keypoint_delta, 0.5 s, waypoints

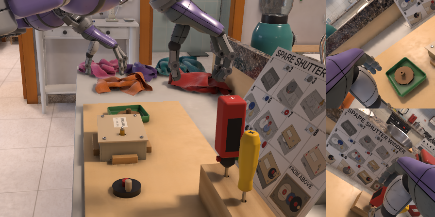R 68 176 699, 1 100 0, 98 -1 19, 60, tips 15 9 124, 21 84 126, 4 84 126, -12 85 122. L -166 296 1164, 0 100 0, -98 0 -18, 85, tips 15 3 124, 21 -96 126, 4 -97 125, -12 -98 122. Base. Camera 445, 1 33 94, 100 -3 0

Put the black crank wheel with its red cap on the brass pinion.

R385650515502499500493501500t500499500i500500500m500501500 L500500500505501501496501499t500499500i500500500m500500500r500500500 B500500500
